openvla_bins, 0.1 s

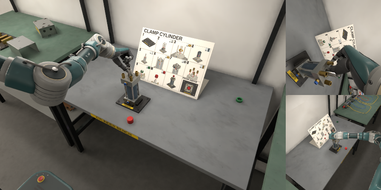R -72 -131 1002, 53 71 47, 27 -67 70, 3, tips 15 33 125, 16 58 127, 6 44 74, -10 40 66, -21 39 60. Base. Camera 771, -6 -74 -67

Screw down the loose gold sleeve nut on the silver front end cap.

128 128 129 129 143 142 0 128 132 127 128 124 127 128 128 127 128 128 126 128 128 127 128 128 128
